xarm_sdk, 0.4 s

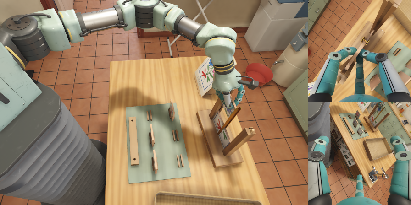R 329 -236 373, 24 80 -55, 96 -27 2, 142, tips 0 -82 147, 71 41 147, -71 41 147. L 639 444 233, 46 -8 -88, 16 -97 18, 4, tips 0 7 146, 14 -8 148, -7 -3 146. Base. Camera 565 -2 802, -25 48 -84, 88 48 1
right.set_servo_cartesian([329.4, -236.3, 373.1, 177.5, -56.6, 76.4])
right.set_gripper_position(850)
right.move_thumb(0.0, -81.8, 146.7)
right.move_index(70.7, 40.8, 146.7)
right.move_middle(-70.7, 40.8, 146.7)
left.set_servo_cartesian([639.1, 443.5, 232.9, 168.7, -25.9, 14.6])
left.set_gripper_position(27)
left.move_thumb(0.0, 7.1, 146.2)
left.move_index(13.8, -8.0, 148.1)
left.move_middle(-6.9, -3.3, 146.3)
base.move(0.0, 0.0, 0.0)

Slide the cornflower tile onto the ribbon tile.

right.set_servo_cartesian([329.4, -236.5, 373.0, 177.3, -56.7, 76.5])
left.set_servo_cartesian([639.6, 441.4, 187.8, 186.4, -22.8, 8.6])
left.set_gripper_position(0)
left.move_thumb(0.0, 3.2, 144.3)
left.move_index(5.7, -3.4, 143.9)
left.move_middle(-2.6, -1.6, 144.0)
base.move(0.1, 0.3, 0.0)
